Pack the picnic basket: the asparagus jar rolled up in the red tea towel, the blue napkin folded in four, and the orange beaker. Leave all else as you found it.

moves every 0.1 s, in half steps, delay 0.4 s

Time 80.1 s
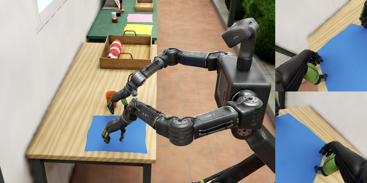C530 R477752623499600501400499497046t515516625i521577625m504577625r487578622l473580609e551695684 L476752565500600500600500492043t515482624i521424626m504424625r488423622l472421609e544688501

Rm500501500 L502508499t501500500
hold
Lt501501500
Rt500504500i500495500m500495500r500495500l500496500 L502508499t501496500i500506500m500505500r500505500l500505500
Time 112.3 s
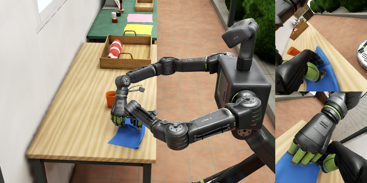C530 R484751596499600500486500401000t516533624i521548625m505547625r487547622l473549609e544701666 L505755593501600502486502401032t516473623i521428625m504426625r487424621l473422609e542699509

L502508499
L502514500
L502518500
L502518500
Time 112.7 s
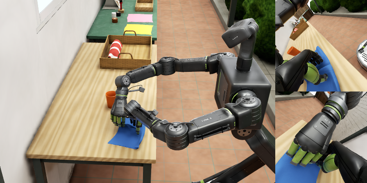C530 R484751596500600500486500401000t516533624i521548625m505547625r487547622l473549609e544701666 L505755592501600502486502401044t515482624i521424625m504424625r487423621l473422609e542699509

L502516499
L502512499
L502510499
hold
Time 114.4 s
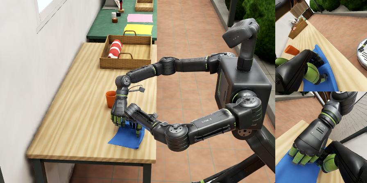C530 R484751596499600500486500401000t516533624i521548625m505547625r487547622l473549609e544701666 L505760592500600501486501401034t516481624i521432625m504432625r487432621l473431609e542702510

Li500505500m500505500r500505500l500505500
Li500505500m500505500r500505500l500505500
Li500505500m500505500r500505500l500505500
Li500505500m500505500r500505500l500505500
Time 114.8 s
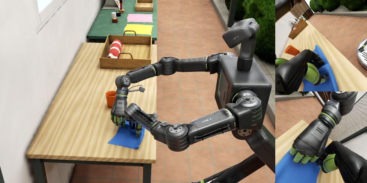C530 R484751596499600500486500401000t516533624i521548625m505547625r487547622l473549609e544701666 L505760593500600501486501401030t516483624i521438625m504439625r487438622l473437609e542702510

Li500506500m500505500r500505500l500505500
L503512497i500506500m500505500r500505500l500505500
Li500506499m500505500r500505500l500505500
Lt499495500m500503500r500505500l501504500
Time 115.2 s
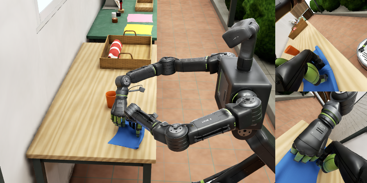C530 R484751596499600500486500401000t516533624i521548625m505547625r487547622l473549609e544701666 L505760593500600501486501401024t516483624i521444626m504445625r487445622l472443609e542702510

Lt500483498i500506497m500502498
Lt501469493i499513495m501505497
Lt503459485i498518491m501509495
Lt504467486i499517491m501509496
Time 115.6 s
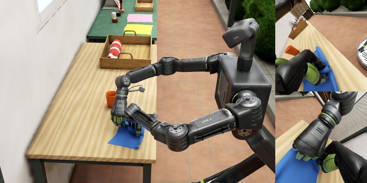C530 R484751596499600500486500401000t517533624i521548625m505547625r487547622l473549609e544701666 L505760593500600501486501401016t516483624i521452625m504451625r487451622l472449610e542702510

L506508499t504467486m500509496
Lt504466486m501509496
Lt504466485
Lt504465485i498518490
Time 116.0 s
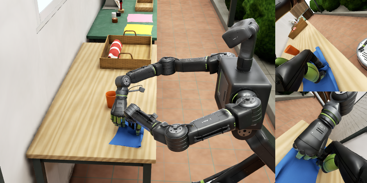C530 R484751596500600500486500401000t517533624i521548625m505547625r487547622l473549609e544701666 L504760592500600501486501401000t515470623i520456623m504454623r487454622l473450610e543702510

hold
L506508499
L506498499
L504484499
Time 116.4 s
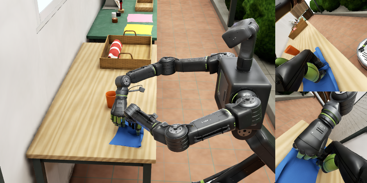C530 R484751596499600500486500401000t517533624i521548625m505547625r487547622l473549609e544701666 L504760592500600502486502401000t516468623i521454624m504455624r487454622l473450610e543702509

L504464499
R502490500 L504446499
R502464500 L504432499e495464495
R500436500 L502426499e495458497
R502422500 L504422499e497460495
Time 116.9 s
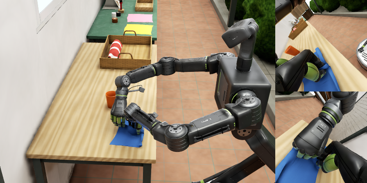C530 R484751596500600500486500401000t517533624i521548625m505547625r487547622l473549609e544701666 L505758592501600501486501401000t516467623i521453625m503454625r487453622l473450610e543701509

R506420499 L508420500e496464499
R513420499 L512418501e499458496
R516416500 L516416500
R520414501 L521416497
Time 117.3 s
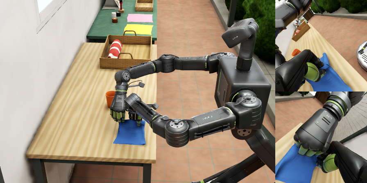C530 R483742596499600500486500401000t517533624i521548625m505547625r487547622l473549609e544697666 L505744592501600502486502401000t516467623i521453625m503454625r487453622l473450610e542694507

R525412498 L527412498
R530414497e501456504 L532412497
R532412497e503454505 L533414498
R533414500e505456505 L533414498
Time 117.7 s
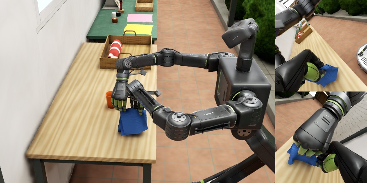C530 R486725596499600500486500401000t517533624i521548625m505547625r487547622l473549609e543689668 L507726592501600502486502401000t516467623i521453625m503454625r487453622l473450610e542685506

R531418499e504458501 L532416497
R527434498 L525432498
R519450498 L519450498
R511474498 L510474500
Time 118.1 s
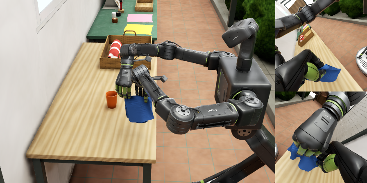C530 R492706596499600500486500401000t517533624i521548625m505547625r487547622l473549609e544679670 L514707592500600502486502401000t516467623i521453625m503454625r487453622l473450610e543676504

L504492501
hold
R502498500
hold
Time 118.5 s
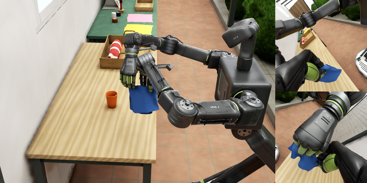C530 R497693595499600500486500401000t517533624i521548625m505547625r487547622l473549609e545672671 L518695592500600502486502401000t516467623i521453625m503454625r487453622l473450610e544669504

hold
L504498499
hold
hold
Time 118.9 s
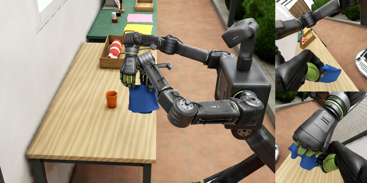C530 R497693595500600500486500401000t517533624i521548625m505547625r487547622l473549609e545672671 L518694592501600502486502401000t516467623i521453625m503454625r487453622l473450609e544668504

hold
R502498499
hold
hold
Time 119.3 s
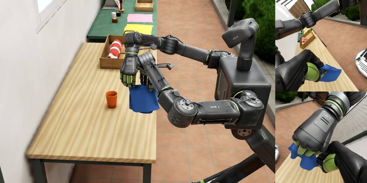C530 R497693595500600500486500401000t517533624i521548625m505547625r487547622l473549609e545672671 L518694592501600502486502401000t516467623i521453625m503454625r487453622l473450609e544668504

R502498500
hold
hold
hold
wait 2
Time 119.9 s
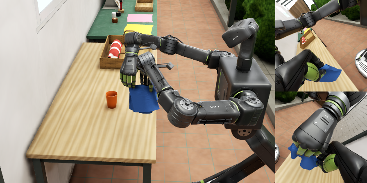C530 R497693595500600500486500401000t517533624i521548625m505547625r487547622l473549609e545672671 L518694592501600502486502401000t516467623i521453625m503454625r487453622l473450609e544668504

hold
hold
hold
hold
B500498500
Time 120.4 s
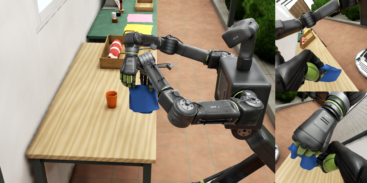C530 R497693595500600500486500401000t517533624i521548625m505547625r487547622l473549609e545672671 L518694592501600502486502401000t516467623i521453625m503454625r487453622l473450609e544668504

B501493500
B501488500
B501483500
B502478500
B502473500
B503469500
B503465499
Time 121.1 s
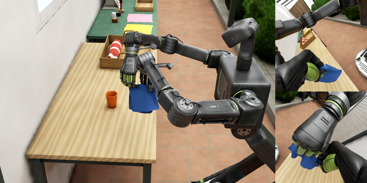C530 R496693597500600501486500401000t517533624i521548625m505547625r487547622l473549609e545672673 L518694594501600502487502401000t516467623i521453625m503454625r487453622l473450609e544668507

B503461499
B503457500
B504453500
B505449500
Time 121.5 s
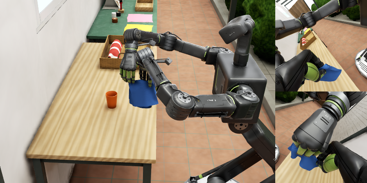C530 R496693609500600500486500401000t517533624i521548625m505547625r487547622l473549609e544672685 L517694606501600502486502401000t516467623i521453625m503454625r487453622l473450609e543668518

B505445500
B505443500
B505440499
B505438499
